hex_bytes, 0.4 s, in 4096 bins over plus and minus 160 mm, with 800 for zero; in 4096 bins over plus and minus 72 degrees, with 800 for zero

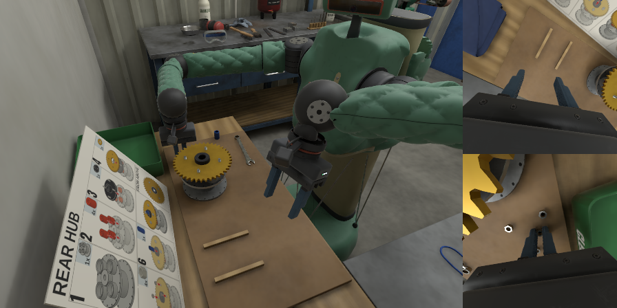R -178 591 709, 0 100 0, -97 0 -25, 12. L 97 426 365, -25 95 -19, -60 0 80, 60. Camera 616, -1 63 77, 100 1 0

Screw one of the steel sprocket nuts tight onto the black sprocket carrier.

8597BE4B67FF800511FF2800800800800800800744
